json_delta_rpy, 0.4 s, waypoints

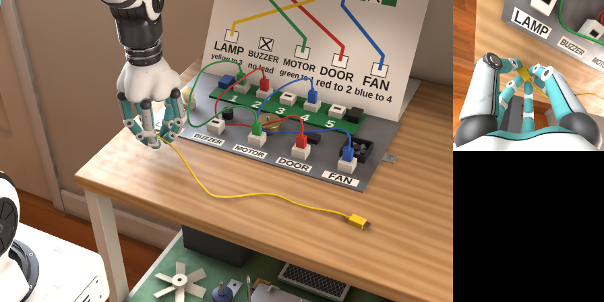R 512 51 865, -4 -6 -100, -49 -87 7, 31, tips 0 -33 146, 14 -4 149, 11 15 146, -11 15 147, -15 -4 149. Base. Camera -264 -532 1583, 68 39 -62, 47 -88 -4

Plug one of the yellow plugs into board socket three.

{"arm": {"position": {"x": 6.8, "y": -47.2, "z": 0.1}, "rotation": {"roll": -4.3, "pitch": 2.2, "yaw": -30.8}, "grip": 0.20, "thumb": {"thumb_x": 0.0, "thumb_y": -0.4, "thumb_z": 0.0}, "index": {"index_x": -4.7, "index_y": 0.2, "index_z": -1.9}, "middle": {"middle_x": -0.1, "middle_y": -0.3, "middle_z": -0.1}, "ring": {"ring_x": 0.1, "ring_y": -0.3, "ring_z": -0.1}, "little": {"little_x": 5.0, "little_y": 0.3, "little_z": -2.1}}, "base": {"forward": 0.1, "left": 0.1, "turn_left": 0.0}}
